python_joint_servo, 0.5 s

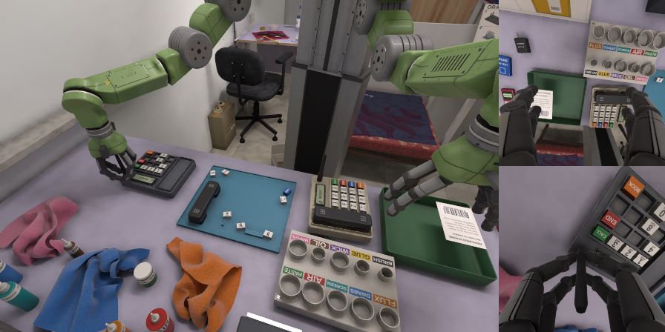R joints 12 40 3 45 146 106 -9, 622 -312 60, 0 0 -100, -80 60 0, 10, tips 18 -13 146, 18 13 146, -18 4 146, -18 -6 145. L joints 37 -24 82 56 117 151 -165, 392 429 217, 0 0 -100, 42 -91 0, 126, tips 18 74 147, 18 -74 147, -18 -74 147, -18 74 147. Torso joints 782. Base. Camera 804 339 579, -57 -47 -68, -61 79 -3
right.servo_j([0.210, 0.700, 0.051, 0.780, 2.555, 1.855, -0.152])
right.gripper.move(0.010)
right.move_thumb(0.018, -0.013, 0.146)
right.move_index(0.018, 0.013, 0.146)
right.move_middle(-0.018, 0.004, 0.146)
right.move_ring(-0.018, -0.006, 0.145)
left.servo_j([0.643, -0.423, 1.437, 0.981, 2.048, 2.638, -2.874])
left.gripper.move(0.126)
left.move_thumb(0.018, 0.074, 0.147)
left.move_index(0.018, -0.074, 0.147)
left.move_middle(-0.018, -0.074, 0.147)
left.move_ring(-0.018, 0.074, 0.147)
torso.move(0.782)
base.move(0.000, 0.000, 0.000)

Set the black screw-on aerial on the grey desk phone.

right.servo_j([0.209, 0.690, 0.062, 0.792, 2.546, 1.874, -0.162])
right.gripper.move(0.022)
right.move_thumb(0.018, -0.020, 0.146)
right.move_index(0.018, 0.020, 0.147)
right.move_middle(-0.018, 0.014, 0.146)
right.move_ring(-0.018, -0.015, 0.146)
